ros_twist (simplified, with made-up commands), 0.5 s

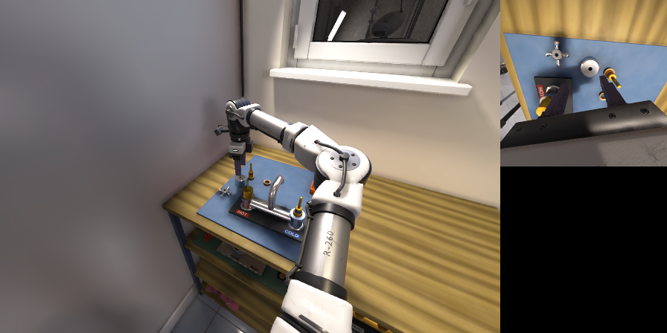R 812 201 112, 1 0 -100, 100 4 1, 59. Base. Camera 255 22 527, 79 20 -58, 25 -97 0

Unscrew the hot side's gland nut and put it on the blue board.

twist: {linear: {x: -0.159, y: -0.085, z: 0.109}, angular: {x: -0.01, y: 0.01, z: -0.27}}
gripper: {position: 0.059}
cmd_vel: {linear: {x: 0.000, y: 0.000}, angular: {z: 0.000}}
